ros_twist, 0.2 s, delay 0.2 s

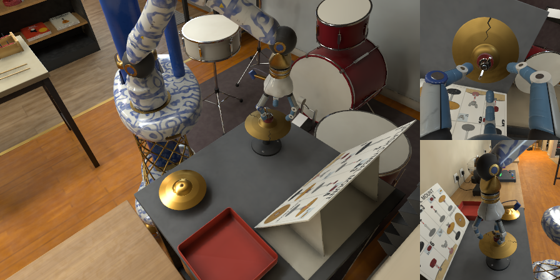R 376 371 166, 0 0 -100, -6 100 0, 70, tips 0 -43 147, 37 21 147, -37 21 147. Base. Camera 1015 -16 824, -67 16 -72, 33 94 -9

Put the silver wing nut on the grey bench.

twist: {linear: {x: -0.017, y: -0.014, z: -0.010}, angular: {x: 0.00, y: 0.00, z: 0.00}}
gripper: {position: 0.059}
thumb: {thumb_x: 0.000, thumb_y: 0.010, thumb_z: -0.005}
index: {index_x: -0.014, index_y: -0.009, index_z: -0.007}
middle: {middle_x: 0.014, middle_y: -0.009, middle_z: -0.007}
cmd_vel: {linear: {x: 0.000, y: 0.000}, angular: {z: 0.00}}
